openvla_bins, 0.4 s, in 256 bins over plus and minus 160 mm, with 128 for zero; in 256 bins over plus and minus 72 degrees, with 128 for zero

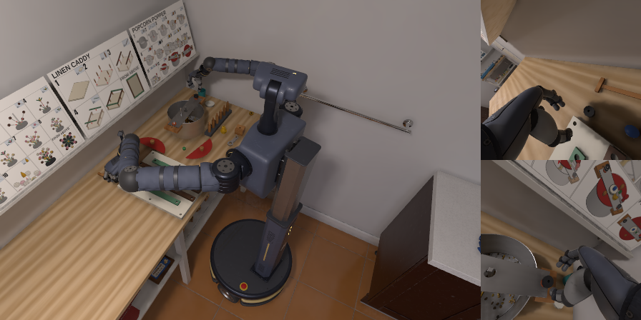R -261 -421 1728, -7 65 75, -77 -52 38, 42, tips 15 18 124, 24 76 126, 6 75 126, -10 40 66, -21 39 59. L -588 77 1420, -6 66 75, 82 -39 41, 46, tips 15 -17 125, 24 -77 126, 6 -77 125, -9 -40 66, -21 -39 60. Base. Camera 2090, 7 -66 -75

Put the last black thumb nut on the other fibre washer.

128 126 126 129 109 106 112 128 128 128 128 128 128 128 128 128 128 128 128 128 128 128 108 118 148 129 116 114 121 128 128 128 128 128 128 128 128 128 128 128 128 128 128 128 128 128 128
